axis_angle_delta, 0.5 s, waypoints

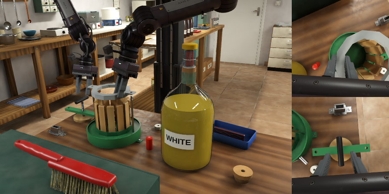R 393 -218 129, 34 1 -94, 0 -100 -1, 46. L 505 58 199, 29 -17 -94, -50 -87 0, 18. Base. Camera 1215 558 511, -82 -45 -36, -47 88 -3

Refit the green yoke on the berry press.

right position: 0.4 0.0 -1.1
left position: 0.1 0.0 -1.0; rotation: -0.95 0.32 0.03 0.2; gripper: 0.9
base: 0.0 0.0 0.0
